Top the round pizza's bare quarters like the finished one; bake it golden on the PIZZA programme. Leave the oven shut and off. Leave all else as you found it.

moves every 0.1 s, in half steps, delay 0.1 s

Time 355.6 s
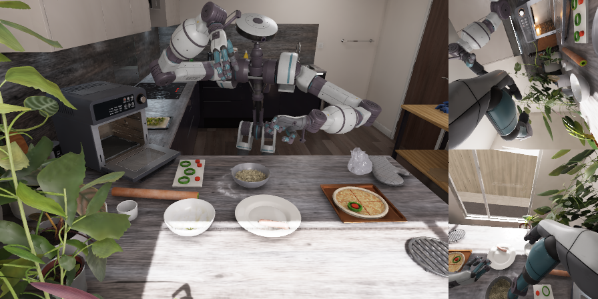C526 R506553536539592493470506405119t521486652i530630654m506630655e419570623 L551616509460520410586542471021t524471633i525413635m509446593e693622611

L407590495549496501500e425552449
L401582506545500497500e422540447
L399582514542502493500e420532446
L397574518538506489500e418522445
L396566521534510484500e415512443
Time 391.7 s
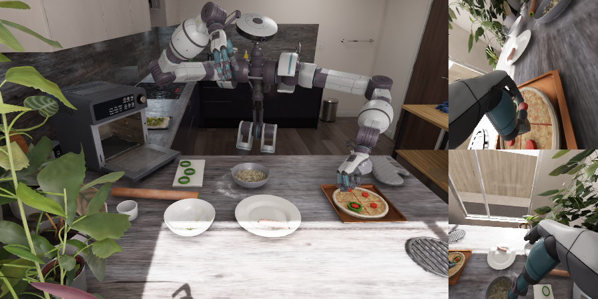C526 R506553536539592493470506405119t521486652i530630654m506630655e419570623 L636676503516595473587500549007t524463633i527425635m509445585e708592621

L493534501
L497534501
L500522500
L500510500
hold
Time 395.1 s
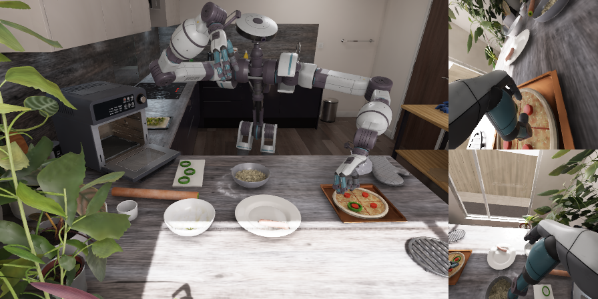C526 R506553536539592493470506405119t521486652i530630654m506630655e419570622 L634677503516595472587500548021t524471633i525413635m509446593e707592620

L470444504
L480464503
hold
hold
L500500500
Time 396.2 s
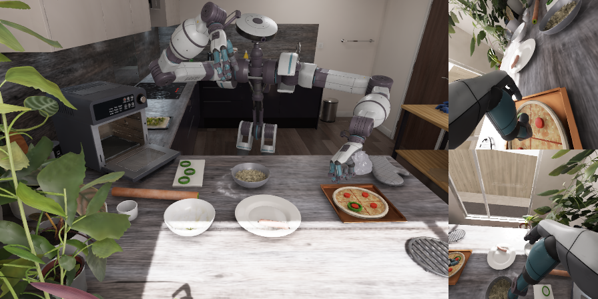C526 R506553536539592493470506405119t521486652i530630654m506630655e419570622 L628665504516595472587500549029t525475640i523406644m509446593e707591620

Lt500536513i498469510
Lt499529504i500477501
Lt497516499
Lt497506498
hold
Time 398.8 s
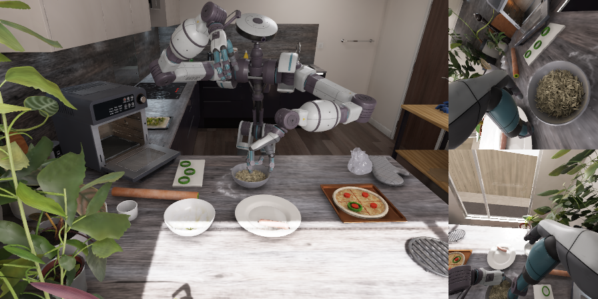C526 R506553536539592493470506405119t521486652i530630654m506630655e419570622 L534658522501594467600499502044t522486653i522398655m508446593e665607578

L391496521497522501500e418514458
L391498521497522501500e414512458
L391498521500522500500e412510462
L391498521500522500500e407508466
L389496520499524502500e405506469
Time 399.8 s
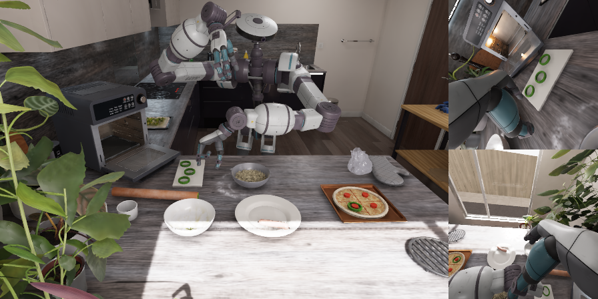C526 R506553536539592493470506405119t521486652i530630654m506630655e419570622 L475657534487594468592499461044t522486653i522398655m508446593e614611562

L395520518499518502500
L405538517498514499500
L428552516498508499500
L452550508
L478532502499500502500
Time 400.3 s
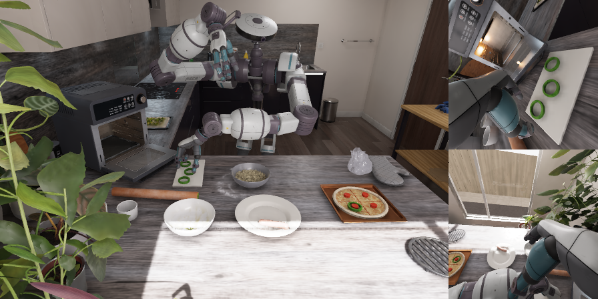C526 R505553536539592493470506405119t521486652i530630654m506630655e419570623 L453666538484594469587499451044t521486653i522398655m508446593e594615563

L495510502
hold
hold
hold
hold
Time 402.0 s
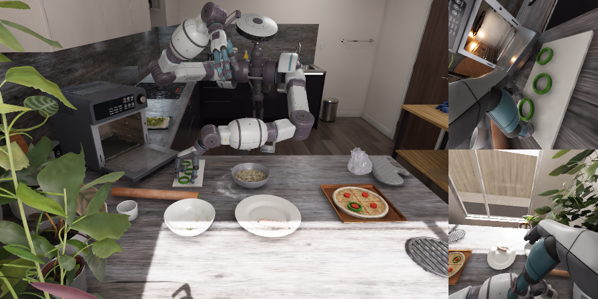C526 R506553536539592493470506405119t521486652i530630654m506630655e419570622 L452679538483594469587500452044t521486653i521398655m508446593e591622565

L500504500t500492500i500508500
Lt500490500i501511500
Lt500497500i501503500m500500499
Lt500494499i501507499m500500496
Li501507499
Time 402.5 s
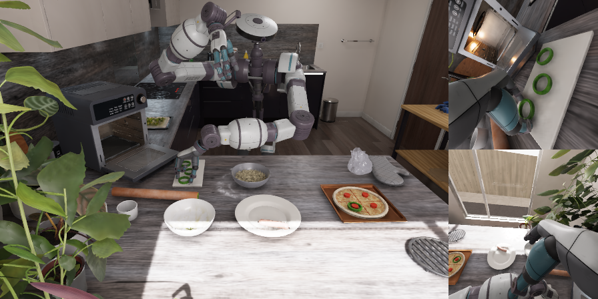C526 R506553536539592493470506405119t521486652i530630654m506630655e419570622 L452679538483594469587500452033t521479653i521404655m508445592e591622565

Lt501494499i501508499m500500496
Lt501494499m500500496
Lm500500496
Lm500500496
Lm500500496
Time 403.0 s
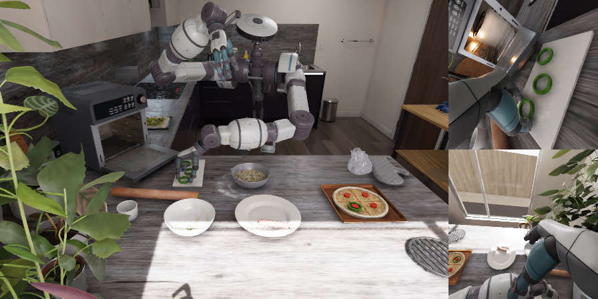C526 R506553536539592493470506405119t521486652i530630654m506630655e419570622 L452679538483594469587500452031t522477653i521405654m509445585e591622565

hold
Li501508500m500500496
L503498499
L505476498
L511448497500498500500t500494500i501508499m500499498
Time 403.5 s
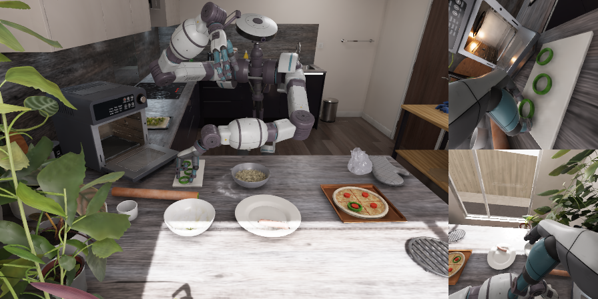C526 R506553536539592493470506405119t521486652i530630654m506630655e419570622 L452677538484594469587499452030t522477653i521406655m509445580e592621565

L524420493500496500500e528456486
L544412490500492500500e545450483
L570422483500488500500e571458486
L595450479501486498500e592474493
L614476470503484499500e606488502
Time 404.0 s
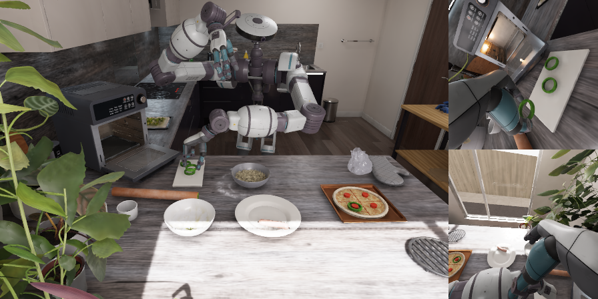C526 R506553536539592493470506405119t521486652i530630654m506630655e419570622 L467658535486594467591499459031t522477653i522407655m509444578e607611561

L620488467502482501500e612492510
L624500469500480500500e614496516
L623502471500480500500e611496521
L623502471501480498500e607494526
L622498468501482498500e604488531
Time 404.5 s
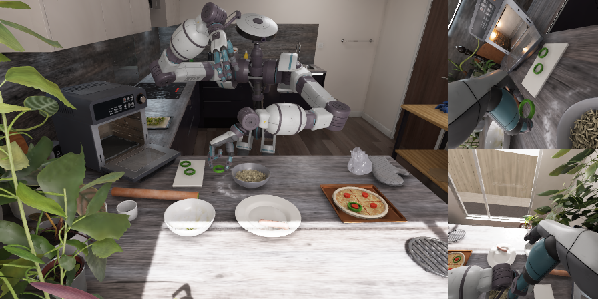C526 R506553536539592493470506405119t521486652i530630654m506630655e419570622 L500657526492593465597500476031t522477653i522407655m509444578e637610566

L624502469501482498500e601490536
L624500469500480500500e598488541
L623502471500480500500e593486543
L621500470500482500500e589484546
L622500468501482498500e584484547
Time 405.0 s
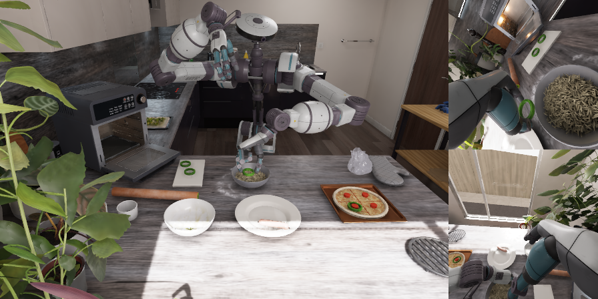C526 R506553536539592493470506405119t521486652i530630654m506630655e419570623 L530657518497593464600500492031t522477653i522407655m509444578e658607575

L622498468501480498500e580482550
L622502468503480499500e576482552
L623502471502480501500e572482552
L624500469500480500500e566480554
L624500469499482497500e560480553
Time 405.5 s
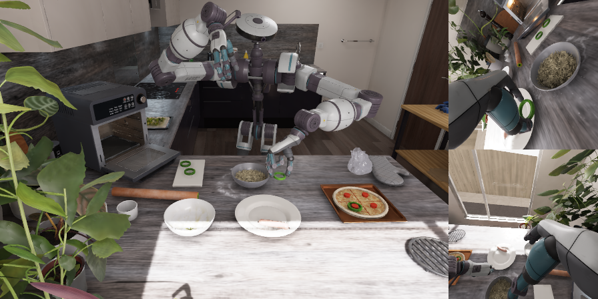C526 R506554536539592494470506405119t521486652i530630654m506630655e419570622 L566657509504594466599500512031t522477653i522407655m509444578e683602591

L622496468498482499500e556478553
L621504470501480498500e552480551
L622502468500480500500e548480551
L622498468500480500500e542478548
L624500469501480498500
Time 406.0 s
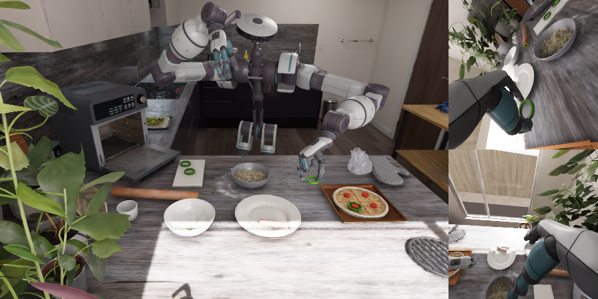C526 R506553536539592493470506405119t521486652i530630654m506630655e419570622 L595657502510594466596500527031t522477653i522407655m509444578e694597602

L623502471501482498500
L622500468500480500500
L622500468498480499500
L622502468498480499500
L619510469498482499500
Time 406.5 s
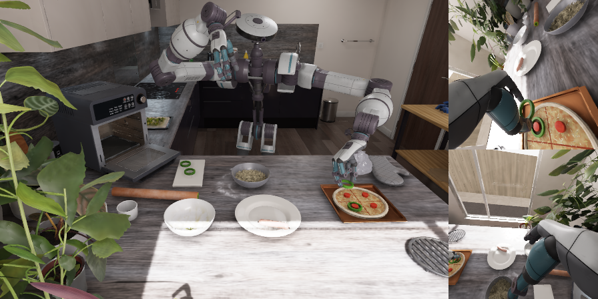C526 R506553536539592493470506405119t521486652i530630654m506630655e419570622 L632657492516594469589499545031t522477653i522407655m509444578e704592615

L608532472500484500500
L592552477501486498500
L566562483499490497500e501502503
L541554488498494499500
L519532494
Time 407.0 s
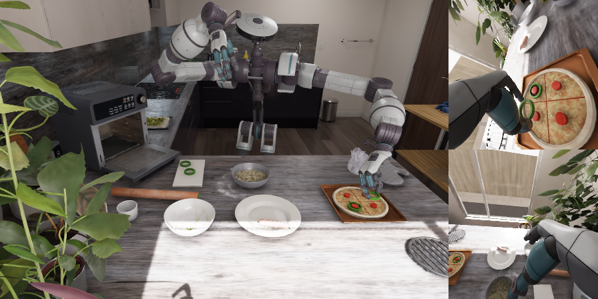C526 R506553536539592493470506405119t521486652i530630654m506630655e419570623 L653669487520594471584499555031t522477653i522407655m509444578e705593617

L504514500
hold
Lt501492499
L500502500
L503518499
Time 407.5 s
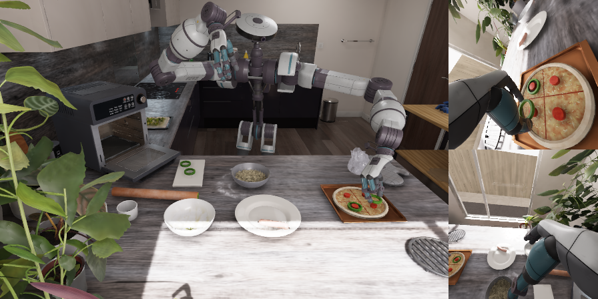C526 R506553536539592493470506405119t521486652i530630654m506630655e419570623 L654671487520594471584499555031t522477653i522407655m509444578e705593617

L504534500
L503538499
L501528498
L500516500
hold
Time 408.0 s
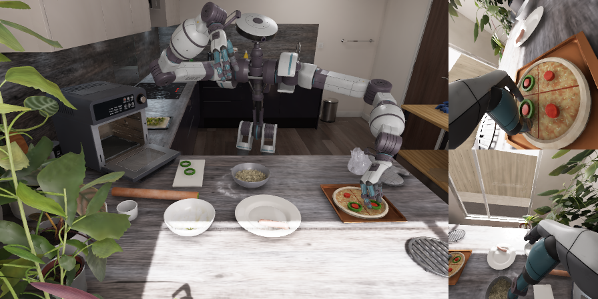C526 R506553536539592493470506405119t521486652i530630654m506630655e419570623 L655679487520594471584499555030t522477653i522407655m509444578e704595616

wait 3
Lt500496500i500503500
L498498499t499500500i500501500
Lt500501500i500499500
hold
L500498500t500501500i500499500
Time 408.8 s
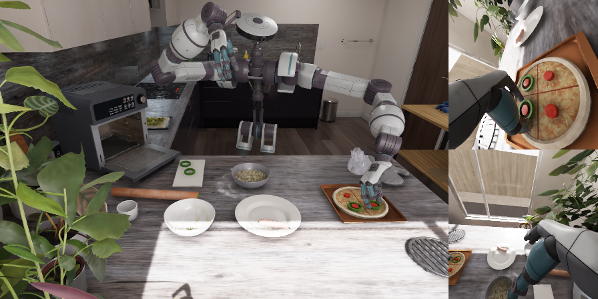C526 R506553536539592493470506405119t521486652i530630654m506630655e419570623 L654678487520594471584499555033t522478654i521406655m509444578e704595616

L499494502t500501500i500499500
L496472503t500505500i500495500m500500501
L488448505500502500500t500509500i500491500m500501506
L474424511500506500500t500507500i500494500m500502509
L454416518502508501500t500503500m500502509
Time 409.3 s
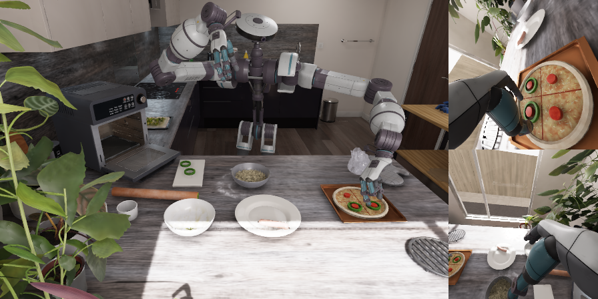C526 R506553536539592493470506405119t521486652i530630654m506630655e419570623 L653671487520594470584499554042t522485654i521399655m509445582e706593618

L427428526502512501500m500500507
L404454535502516501500m500499505
L389478538500518500500e493498487
L382494541500520500500m500500502e488502480
L382500543502520501500
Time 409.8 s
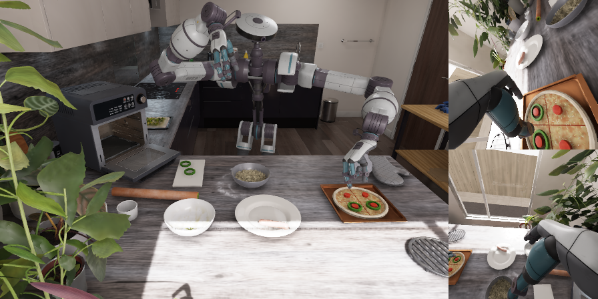C526 R506553536539592493470506405119t521486652i530630654m506630655e419570623 L633657495516594469590499544044t522486654i521398655m509446592e705591617

L382500543502520501500m500500501
L382502543502520501500
L382502543502520501500
L382500543500520500500e468514458
L379500544500522500500e465514456
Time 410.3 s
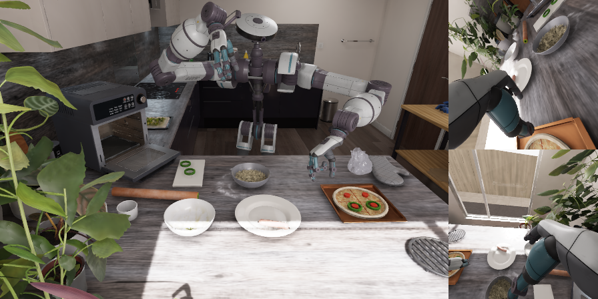C526 R506553536539592493470506405119t521486652i530630654m506630655e419570623 L601657506510594467596499527044t522486654i521398655m509446593e700595609

L382500543502522501500e459518453
L382502543502520501500e454522450
L382502543502520501500e451524448
L382500543500520500500e444522447
L382498541500520500500e440522447
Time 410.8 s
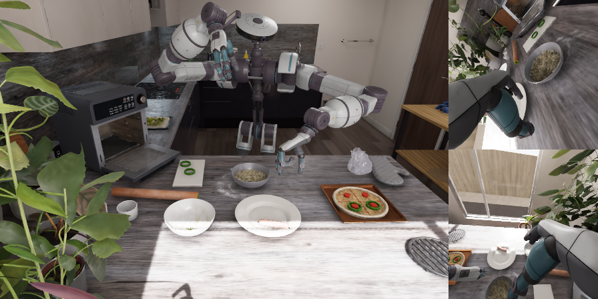C526 R506553536539592493470506405119t521486652i530630654m506630655e419570622 L566657519503594466600499506044t522486654i521398655m509446593e685601593

L382500543502520501500e434522446
L381502545502520501500e429522446
L380498542499520502500e424520448
L382500543499520502500e418520449
L382500543500520500500e413518451
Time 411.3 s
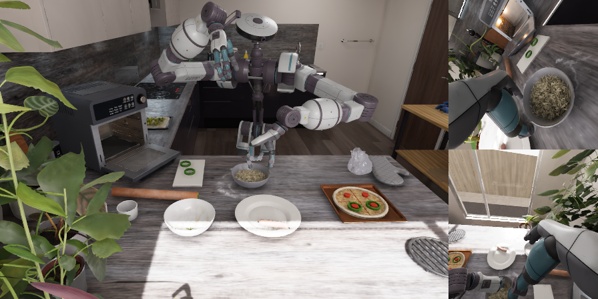C526 R506553536539592493470506405119t521486652i530630654m506630655e419570623 L537657529498594466599499490044t522486654i521398655m509446593e670606581

L382500543500520500500e407518453
L381498540500520500500e404516455
L382502543502520501500e401514460
L382500543501520503500e399512464
L382498541499520502500e396510469
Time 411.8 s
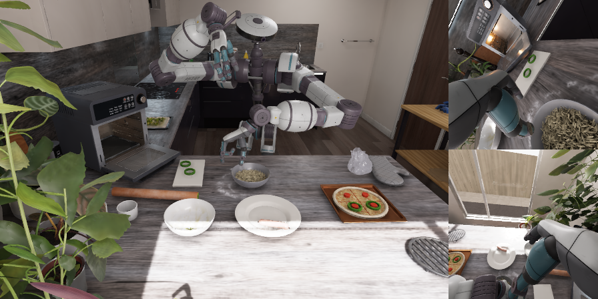C526 R506553536539592494470506405119t521486652i530630654m506630655e419570622 L505657541492594467596499472044t522486654i521398655m509446593e644610569

L383502544500520500500e392512474
L382498541500520500500e389506479
L384508542500520500500e389508486
L391524539499518502500e396518494
L402540534499516502500e409526501
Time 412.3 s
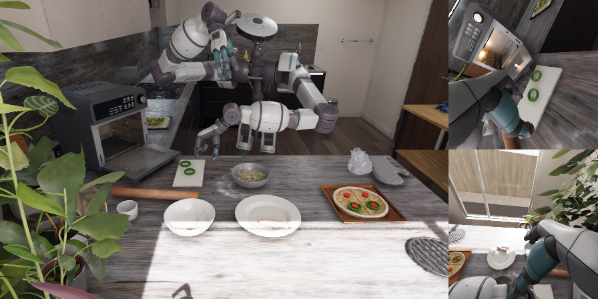C526 R506553536539592493470506405119t521486652i530630654m506630655e419570622 L473658552486594470589499454044t522486654i521398655m509446593e615612562

L430552524499512502500e433530507
L456550515499506502500e459526510
L481530506
hold
hold
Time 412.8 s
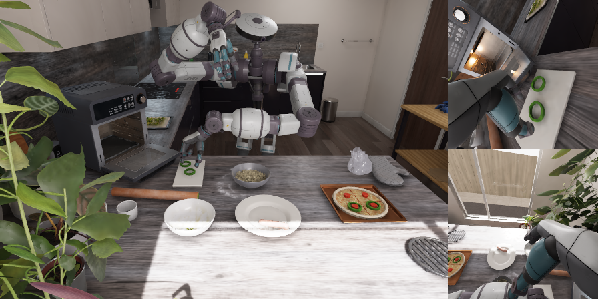C526 R506553536539592493470506405119t521486652i530630654m506630655e419570623 L456669558483594471585499447044t522486654i521398655m509446593e598618564

hold
L503518499
L503534499
L503540499
L500534500
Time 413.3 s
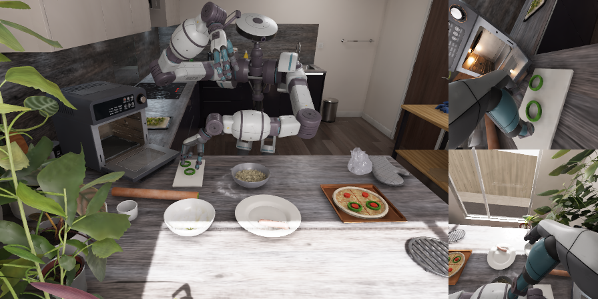C526 R506553536539592493470506405119t521486652i530630654m506630655e419570623 L457672558482594471585499447044t522486654i521398655m509446593e599620564

L500528500500502500500
L502522501
L500512500500500500500
L500506500
hold
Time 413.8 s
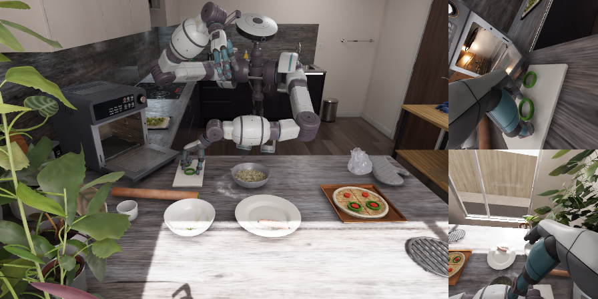C526 R506553536539592493470506405119t521486652i530630654m506630655e419570623 L457679558482594471584500446044t522486654i521398655m509446593e599624565

hold
Lt500497500i500503500
L500502500t500494500i500507500
Lt500490500i501510500
Lt500499500i500501500
Lt501496499i501504499m500500498
Lt501493499i501507499m500501496
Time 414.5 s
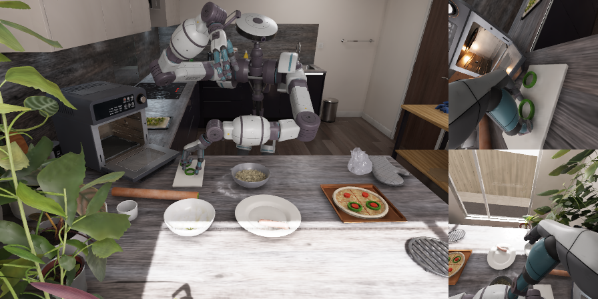C526 R506553536539592493470506405119t521486652i530630654m506630655e419570623 L457679558482594471584500446035t521480653i521403655m509446592e599624566

hold
Li501507500m500500496
Li501507500m500500496
Lt500493499m500500496
Li501507499m500500496
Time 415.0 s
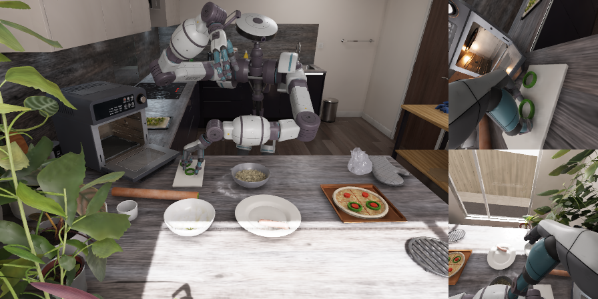C526 R506553536539592493470506405119t521486652i530630654m506630655e419570623 L457679558482594471584500446031t522478653i521406655m509446586e599624566

L501504498
Li501508499m500500496
hold
L503488499m500499497
L508460498
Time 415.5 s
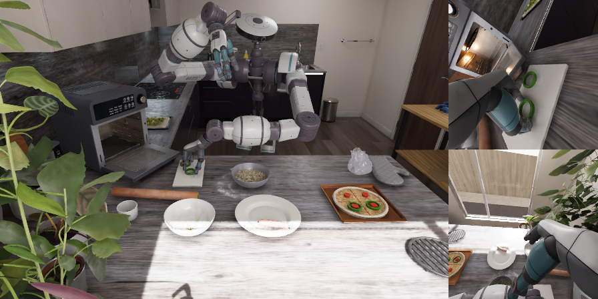C526 R506553536539592493470506405119t521486652i530630654m506630655e419570623 L457679558482594471584500446030t521477653i521406654m509446581e599624566

L519430494500498500500e519460485
L537410490m500499499e535448482
L563414484500496500500
L592436477500494500500
L613466472501494498500
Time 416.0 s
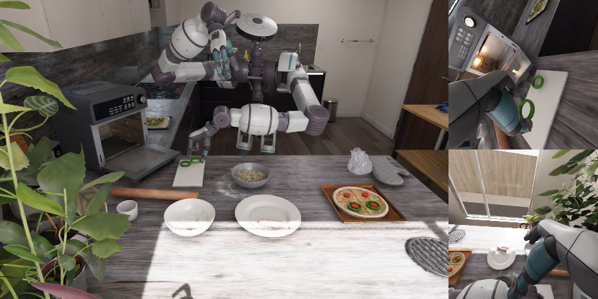C526 R506553536539592493470506405119t521486652i530630654m506630655e419570623 L470659555483594470586500449031t521477653i522407654m509444579e612614562

L624486467501494498500e618486513
L628498464503492499500e622488522
L630502465503492499500e621490529
L629500467501492498500e617490536
L629502467501492498500e613490543
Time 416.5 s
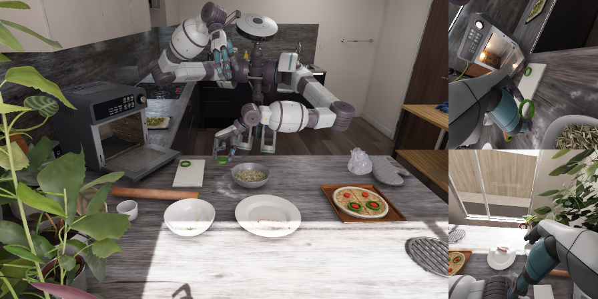C526 R506553536539592493470506405119t521486652i530630654m506630655e419570622 L504657546485594469589500455031t521477653i522407654m509444579e644611569

L630500465500492500500e609486547
L630502465500492500500e604486551
L629504467501492498500e599482553
L627500466501492498500e592476556
L627500466501492498500e586478560
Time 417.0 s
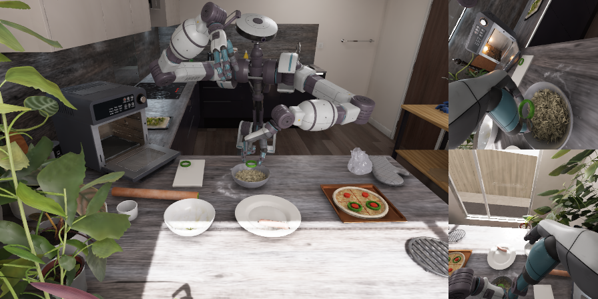C526 R506553536539592493470506405119t521486652i530630654m506630655e419570623 L538657537487594468592500462031t521477653i522407654m509444579e672606583

L627500466501492498500e581478561
L629502467501492498500e576476561
L627500466500492500500e569474562
L627500466500492500500e563474561
L627500466501492498500e556474560
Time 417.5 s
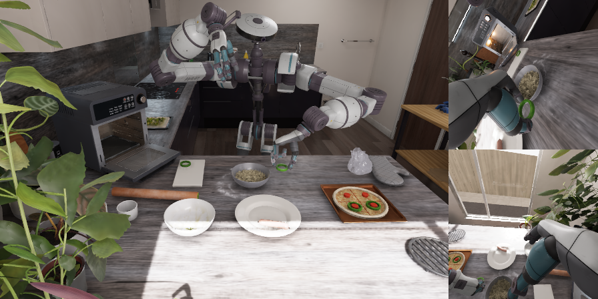C526 R506553536539592493470506405119t521486652i530630654m506630655e419570623 L573657528489594467595500468031t521477653i522407654m509444579e692600600

L629502467501492498500e549476556
L628498464500492500500e544474553
L627502466501492498500e539476550
L627502466501492498500e531480544
L627498466501492498500e527478539
